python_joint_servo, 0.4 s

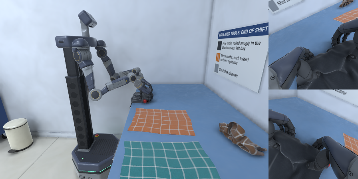R joints 27 24 -46 90 22 -68 24, 535 -80 848, -6 31 -95, 100 6 -5, 52, tips 15 10 124, 21 74 125, 4 80 125, -12 85 122, -28 74 109. L joints 20 26 -46 88 18 -68 32, 535 42 846, -7 -30 -95, -100 5 6, 49, tips 16 -13 124, 21 -78 126, 4 -75 125, -12 -72 121, -27 -71 109. Torso joints 601. Base. Camera 587 -1226 1282, -12 95 -30, 99 12 -4
right.servo_j([0.470, 0.425, -0.798, 1.567, 0.377, -1.194, 0.426])
right.gripper.move(0.052)
right.move_thumb(0.015, 0.010, 0.124)
right.move_index(0.021, 0.074, 0.125)
right.move_middle(0.004, 0.080, 0.125)
right.move_ring(-0.012, 0.085, 0.122)
right.move_little(-0.028, 0.074, 0.109)
left.servo_j([0.355, 0.455, -0.808, 1.532, 0.316, -1.184, 0.557])
left.gripper.move(0.049)
left.move_thumb(0.016, -0.013, 0.124)
left.move_index(0.021, -0.078, 0.126)
left.move_middle(0.004, -0.075, 0.125)
left.move_ring(-0.012, -0.072, 0.121)
left.move_little(-0.027, -0.071, 0.109)
torso.move(0.601)
base.move(0.000, 0.000, 0.000)

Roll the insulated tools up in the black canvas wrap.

right.servo_j([0.397, 0.569, -0.763, 1.455, 0.481, -1.317, 0.479])
right.gripper.move(0.037)
right.move_thumb(0.015, 0.019, 0.124)
right.move_index(0.021, 0.072, 0.126)
right.move_middle(0.004, 0.075, 0.124)
right.move_ring(-0.012, 0.084, 0.122)
left.servo_j([0.298, 0.584, -0.766, 1.434, 0.436, -1.298, 0.584])
left.gripper.move(0.030)
left.move_thumb(0.016, -0.032, 0.121)
left.move_index(0.021, -0.066, 0.123)
left.move_middle(0.004, -0.069, 0.124)
left.move_ring(-0.012, -0.069, 0.121)
left.move_little(-0.027, -0.070, 0.109)
